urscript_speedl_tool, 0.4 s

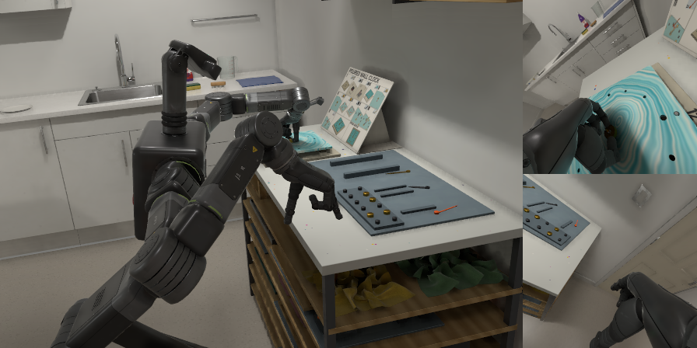R 78 459 939, 0 100 1, 100 0 9, 65, tips 15 -9 124, 15 99 126, 7 44 74, -10 40 66, -21 39 60. L 78 607 1930, 0 100 0, 48 0 -88, 9, tips 17 -30 107, 18 -63 108, 7 -44 66, -9 -40 59, -21 -40 54. Base. Camera 645, -3 36 93, 100 7 0

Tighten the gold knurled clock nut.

speedl(in_tool([0.000, -0.001, 0.000, 0.00, 0.00, 0.00]), a=5) # right
rq_move(83) # right
set_thumb([0.000, 0.000, 0.000]) # right
set_index([0.000, 0.000, 0.000]) # right
set_middle([0.000, 0.000, 0.000]) # right
set_ring([0.000, 0.000, 0.000]) # right
set_little([0.000, 0.000, 0.000]) # right
speedl(in_tool([0.003, -0.005, 0.001, -0.01, 0.01, 1.94]), a=5) # left
rq_move(255) # left
set_thumb([0.000, 0.000, 0.000]) # left
set_index([0.000, 0.000, 0.000]) # left
set_middle([0.000, -0.001, -0.004]) # left
set_ring([-0.001, -0.002, -0.002]) # left
set_little([-0.001, -0.002, -0.002]) # left
set_base([0.000, 0.000, 0.000])
